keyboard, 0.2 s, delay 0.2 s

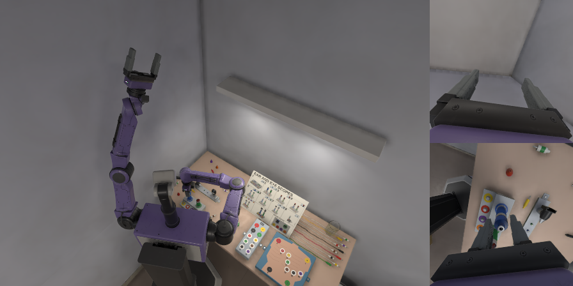R -190 1454 899, 0 100 0, 16 0 99, 38. L -250 417 825, 38 -87 31, 65 48 59, 94. Base. Camera 1577, -1 73 68, 100 1 0

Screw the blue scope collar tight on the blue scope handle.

R> f4 x38
